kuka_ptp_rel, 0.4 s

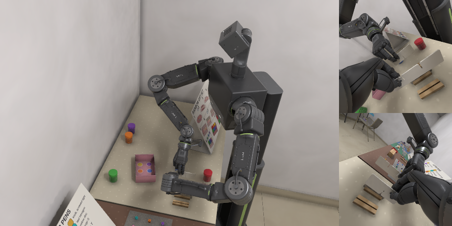R joints 73 13 -127 118 -1 -51 88, 299 97 121, 8 15 -99, 48 86 17, 0, tips 12 36 104, 20 43 105, 5 44 105, -9 35 47, -18 35 43. L joints 33 56 -62 100 107 -66 -89, 358 179 120, -7 -16 -98, 36 92 -18, 0, tips 13 -34 104, 20 -41 105, 5 -43 104, -8 -36 47, -18 -35 43. Torso joints 843. Base. Camera 697 1204 1335, -22 -78 -59, -97 23 6

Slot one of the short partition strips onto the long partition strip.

R: PTP_REL {A1 -0.29, A2 -0.20, A3 -0.27, A4 -0.61, A5 -0.45, A6 0.27, A7 0.33}
L: PTP_REL {A1 -0.19, A2 -0.22, A3 -0.20, A4 -0.41, A5 -0.09, A6 0.23, A7 -0.38}
L: SET_index({index_x -0.7, index_y 0.9, index_z -1.4})
SET_torso({t1 4.8})
